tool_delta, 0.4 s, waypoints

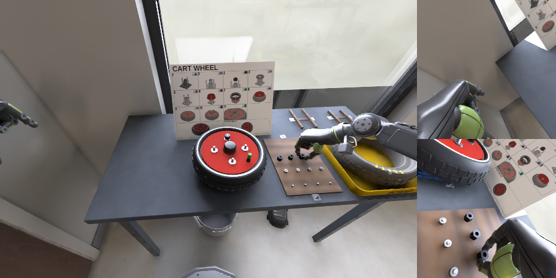R 358 500 414, 1 100 -1, -71 1 70, 5, tips 16 32 124, 16 59 125, 6 45 63, -10 41 57, -22 42 51. L -436 272 269, 0 100 0, 7 0 -100, 72, tips 16 12 123, 15 -105 124, 6 -44 74, -10 -40 66, -21 -39 59. Base. Head -4 45. Camera 524, 0 71 71, 100 0 0

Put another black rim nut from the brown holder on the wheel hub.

R499498469500500500495t501510497i502490497m500500500r499501499l500499500 L500500500500500500499t500500500i499500500m500500500r500500500l500500500 B500500500
